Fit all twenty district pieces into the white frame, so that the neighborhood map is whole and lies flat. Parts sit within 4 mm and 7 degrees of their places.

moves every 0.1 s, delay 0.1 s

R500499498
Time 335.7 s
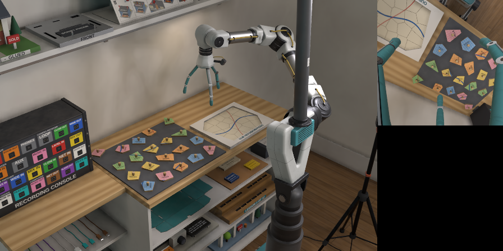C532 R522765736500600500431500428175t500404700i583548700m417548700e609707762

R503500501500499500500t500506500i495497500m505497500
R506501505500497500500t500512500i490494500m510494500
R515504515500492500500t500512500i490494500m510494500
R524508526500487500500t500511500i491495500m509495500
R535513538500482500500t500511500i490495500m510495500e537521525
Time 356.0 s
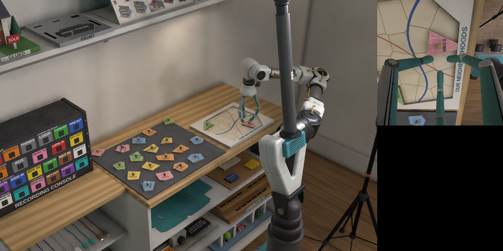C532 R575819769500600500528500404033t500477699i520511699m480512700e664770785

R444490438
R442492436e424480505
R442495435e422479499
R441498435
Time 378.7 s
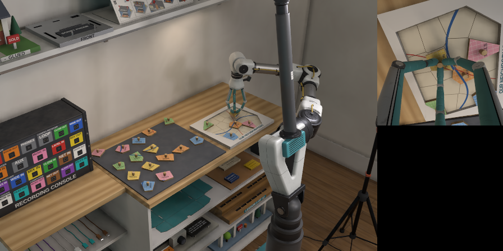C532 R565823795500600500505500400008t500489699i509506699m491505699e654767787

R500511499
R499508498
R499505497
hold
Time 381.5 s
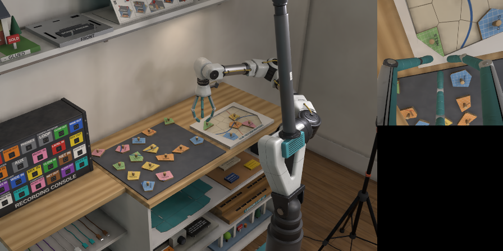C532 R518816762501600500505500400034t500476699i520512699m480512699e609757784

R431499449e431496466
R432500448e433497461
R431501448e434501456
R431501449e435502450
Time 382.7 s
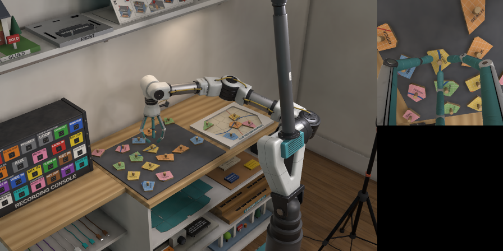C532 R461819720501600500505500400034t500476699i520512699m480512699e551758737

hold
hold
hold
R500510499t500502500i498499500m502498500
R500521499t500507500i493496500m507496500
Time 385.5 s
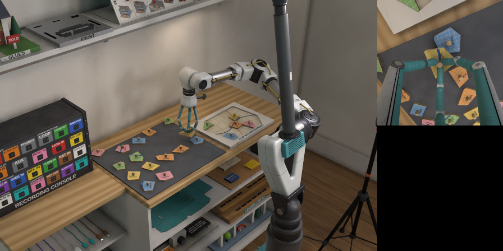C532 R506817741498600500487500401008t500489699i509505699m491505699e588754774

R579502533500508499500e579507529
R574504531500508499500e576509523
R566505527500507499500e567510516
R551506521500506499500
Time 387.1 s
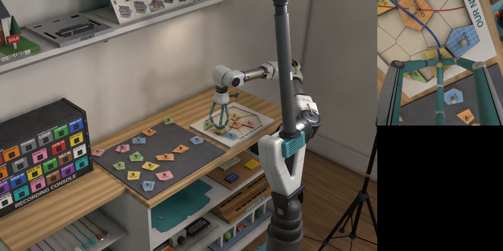C532 R543823757500600500474500404008t500489699i509505699m491505699e629759788

R500511498
R500508497
R501505496
R501502496
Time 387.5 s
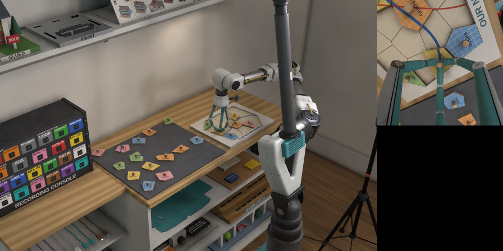C532 R543827757500600500473500404008t500489699i509505699m491505699e629761788

hold
hold
R500499498
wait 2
R500500498t500503499i495497498m505497498
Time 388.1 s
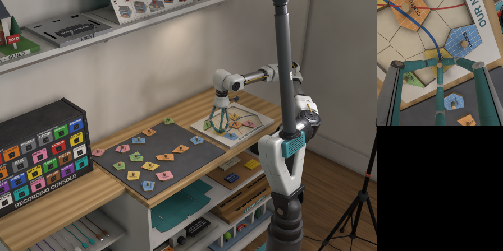C532 R543828756499600500473500404009t500488699i509505699m491505699e629762788

Rt500501500i500500501m500500501
Rt500499500i501501500m499501500
Rt500498500i501501500m499501500
R500497499i502501499m498501499
R499494499t500497500i503501500m498501500
R498487497t500491500i509505500m492505500
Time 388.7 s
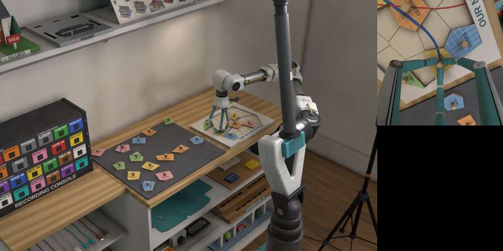C532 R543828756500600500473500404013t500486699i511506699m489506699e629762788

R496481494m492505501e496488497
R491476486500501500500i506504500m493504500
R483475475500503500500
R473479461500504500500t500499501i501501501
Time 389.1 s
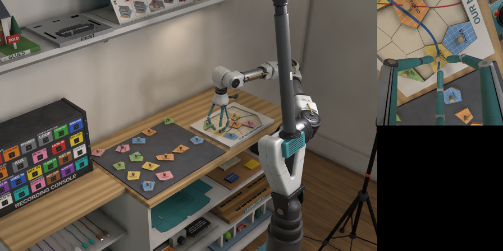C532 R541822754499600500473500404032t500477699i519511699m481511699e627759787

R464484450500506500500
R457488441500506500500e441481481
R453490436500507500500
R452493433500507500500
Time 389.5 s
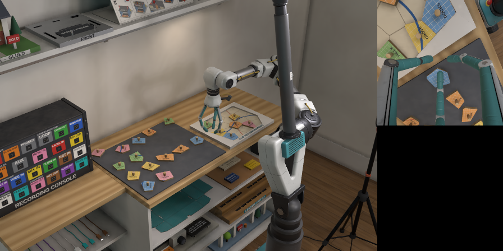C532 R530817739500600500467500406034t500476700i520512700m480512699e612753783

R452496432500507500500
R452498433500507500500e438490465
R452499433500508501500e439490459
R453499433500508501500e441492455
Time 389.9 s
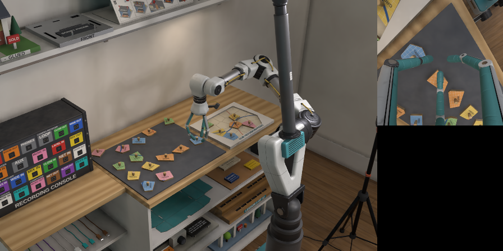C532 R514816718500600500459500409034t500476700i520512700m480512699e590748773

R453500433500507501500e443494451
R452501433500507501500
R452501433500507501500
R452502433500507501500
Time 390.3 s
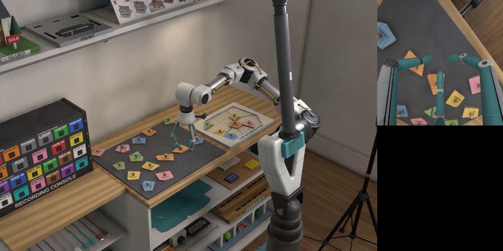C532 R499816697500600501452501412034t500476700i520512700m480512699e571745757

R453503433499507501500e454505438
R456504438499507501500e460505438
R461505445500506501500
R471505457500505501500
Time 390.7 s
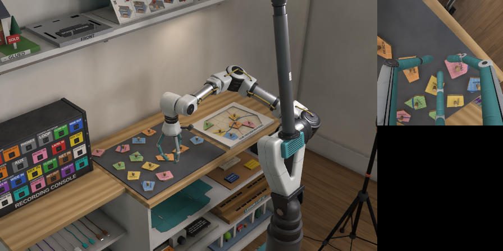C532 R484817676501600500445500416034t500476700i520512700m480512699e556746737

R480506470
R488504483
hold
hold
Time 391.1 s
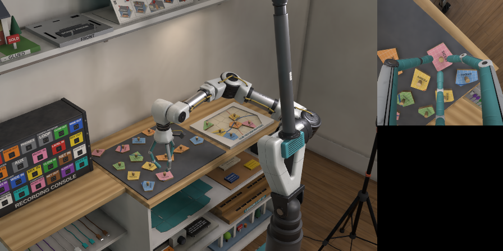C532 R477819667500600500442500418034t500476700i520512700m480512699e549748725

hold
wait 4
R502499500
hold
hold
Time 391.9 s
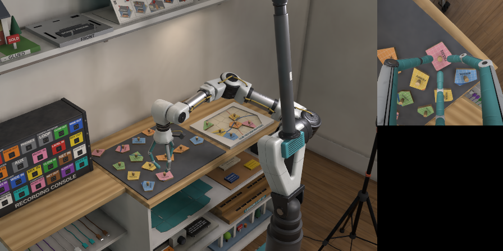C532 R477819667500600500442500418034t500476700i520512700m480512699e549748724

hold
hold
R501510500t500506500i495497500m504498501
R501520500t500512500i490494500m509495501
R501526500t500513500i489493500m510494500
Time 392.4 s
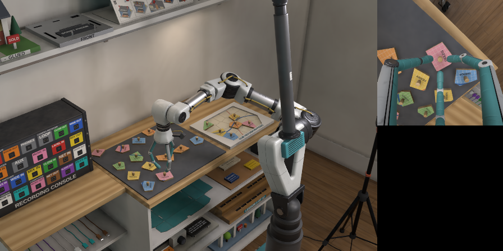C532 R477820667500600500442500418032t500478700i519511700m480512699e549748724

R501523500t500503499i496498499m503498499e497509502
R501514500t500507498i491495497m509495497e498507502
R501507499t500501500i499499500m500499500e499502500
Rt500505499i495497499m505497499e500502501
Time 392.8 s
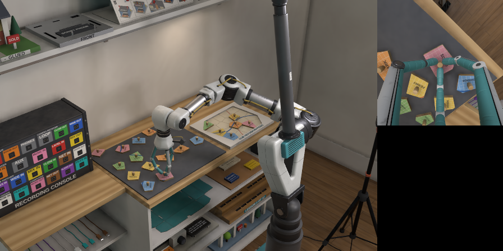C532 R477827667500600500442500418010t500489699i509505699m489507699e548751725

Rt500508497i489494496m510494496
Rm511494496
hold
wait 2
R502494501
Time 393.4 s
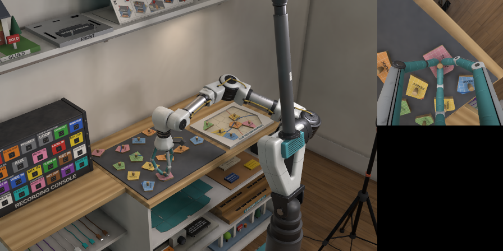C532 R477828667500600500442500418008t500490699i508505699m490506699e548751726

R504489504
R510480513500499500500
R518475524500498500500
R528475539500496500500e524486540
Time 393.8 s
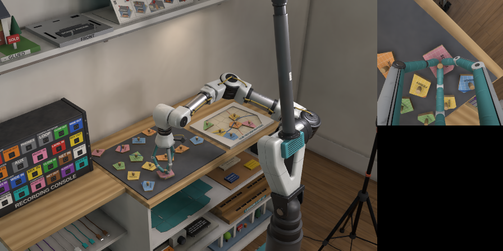C532 R479825669500600500443500418008t500490699i508505699m490506699e549750727

R537479552501495499500e533486551
R544485561501494499500e540489558
R548489566501494499500
R549492568501493499500
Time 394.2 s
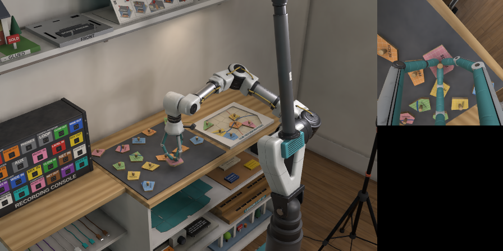C532 R490818686500600501447500415008t500490699i508505699m490506699e559746742

R550495569501493499500e554502559
R549497569501493498500e556505555
R549498568501493498500e558506550
R549498568501493498500m511495496e560509546
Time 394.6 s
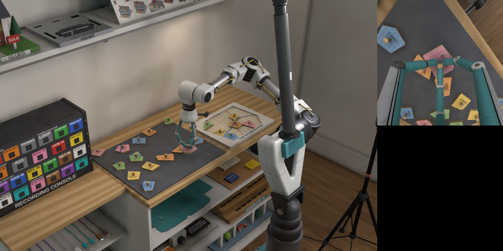C532 R506817708500600501454501411008t500490699i508505699m490506699e576745762

R549498567501493498500e564510543
R549498567501493499500e565512538
R549499567501493499500e567514534
R549500568501493498500e566516529
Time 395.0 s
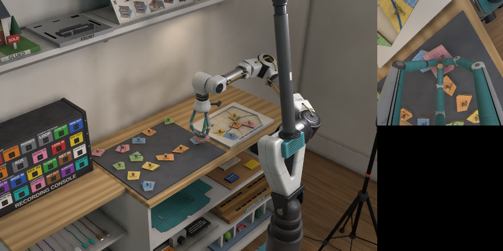C532 R521817730501600502461502408008t500490699i508505699m490506699e596748776

R549500568501493498500e567515524
R549500568501493498500
R549500568501494499500i489495495
R549500568501494499500
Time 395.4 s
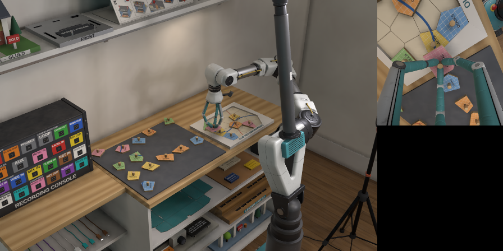C532 R537817753502600502468503405008t500490699i508505699m490506699e617753785

R549500567501493499500e562518507
R549501567501493499500e558517503
R549501568502493499500e556516500
R549502568502493499500e553517498
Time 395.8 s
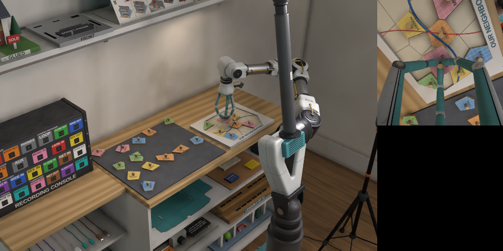C532 R552817775502600503476503403008t500490699i508505699m490506699e638758788

R548502567502493499500
R545502562501494498500
R540503555501495498500
R531503542501496499500
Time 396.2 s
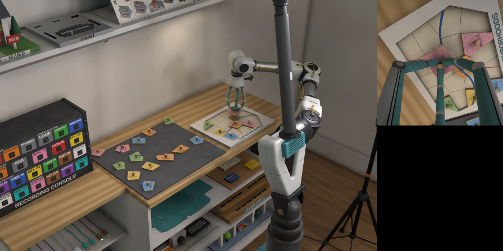C532 R567819797503600503483504402008t500490699i508505699m490506699e654764787

R522503529501497499500
R513502516
hold
hold
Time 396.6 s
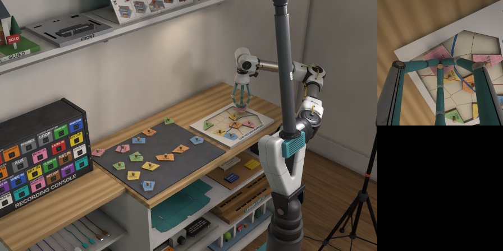C532 R574820806503600504486504401008t500490699i508505699m490506699e660767786

R500499499501500500500
hold
hold
R500505498499501501500t500506498i489496496
R499512498498502501500
